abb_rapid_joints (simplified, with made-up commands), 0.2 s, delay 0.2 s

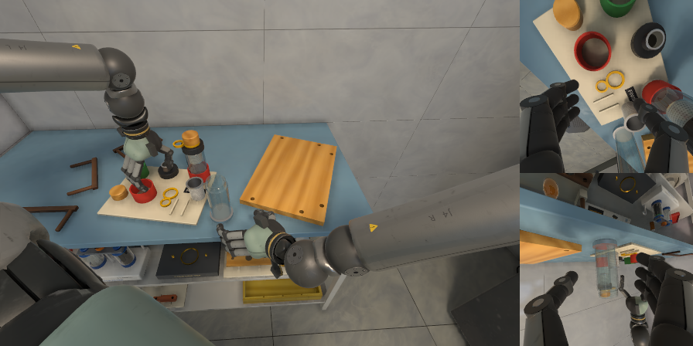R joints 111 -7 -133 118 8 -40 30, 397 250 891, 32 80 -50, -93 37 0, 87, tips 0 -53 145, 23 51 147, 0 51 147, -23 51 147. L joints -5 116 -7 108 -70 17 -77, 399 555 926, 2 6 -100, 99 -15 1, 82, tips 0 50 145, 23 -48 147, 0 -49 147, -23 -49 147. Torso joints 652. Base. Camera 126 44 1385, 64 36 -68, 49 -87 0
T_ROB_R: MoveAbsJ [111.4,-7.0,-133.0,117.6,8.2,-39.9,29.7], v10, fine, tool0;
T_ROB_R: g_MoveTo 86.6;
T_ROB_R: Set_thumb [0.0,-52.9,145.2];
T_ROB_R: Set_index [23.0,51.4,146.6];
T_ROB_R: Set_middle [0.0,51.4,146.6];
T_ROB_R: Set_ring [-23.0,51.4,146.6];
T_ROB_L: MoveAbsJ [-4.9,115.6,-6.9,108.1,-70.4,16.7,-77.3], v10, fine, tool0;
T_ROB_L: g_MoveTo 81.8;
T_ROB_L: Set_thumb [0.0,50.3,144.8];
T_ROB_L: Set_index [23.0,-48.2,146.5];
T_ROB_L: Set_middle [0.0,-49.2,146.6];
T_ROB_L: Set_ring [-23.0,-48.7,146.8];
Set_torso [652.4];
Set_base [0.0,0.0,0.0];

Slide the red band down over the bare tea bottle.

T_ROB_R: MoveAbsJ [111.4,-6.9,-133.1,117.6,8.3,-39.9,29.6], v10, fine, tool0;
T_ROB_R: g_MoveTo 86.8;
T_ROB_R: Set_thumb [0.0,-53.1,145.1];
T_ROB_R: Set_index [23.0,51.3,146.5];
T_ROB_R: Set_middle [0.0,51.3,146.5];
T_ROB_R: Set_ring [-23.0,51.4,146.5];
T_ROB_L: MoveAbsJ [-3.3,110.7,-15.2,94.8,-69.2,18.7,-78.9], v300, fine, tool0;
T_ROB_L: Set_thumb [0.0,51.1,144.8];
T_ROB_L: Set_index [23.0,-47.9,146.5];
T_ROB_L: Set_middle [0.0,-48.6,146.6];
T_ROB_L: Set_ring [-23.0,-48.4,146.7];
